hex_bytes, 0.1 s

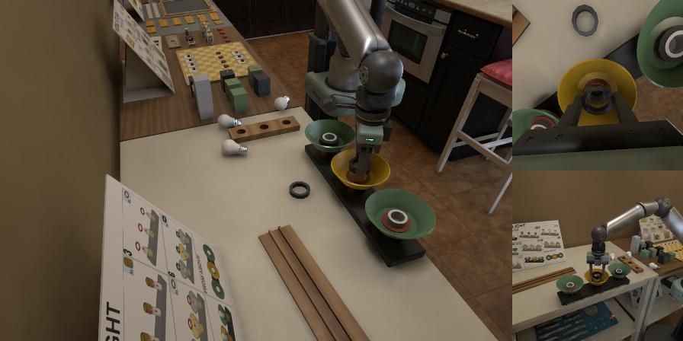R 225 501 599, 0 100 0, 21 0 98, 51. Base. Camera 1424, -2 65 76, 100 3 0

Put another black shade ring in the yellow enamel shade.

80C80281F80080080095D800800800
